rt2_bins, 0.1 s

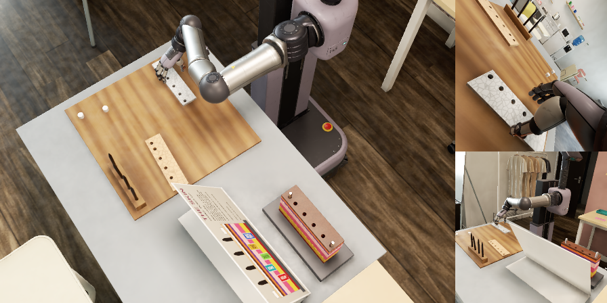R -189 -449 57, 0 -1 -100, -1 -100 1, 64, tips 12 1 105, 18 77 106, 3 78 105, -11 78 102. Base. Camera 801 -876 1576, -38 24 -90, 58 82 -2

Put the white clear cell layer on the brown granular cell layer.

0 128 128 128 128 128 128 53 128 128 128 128 128 128 128 128 128 128 128 128 128 128 128
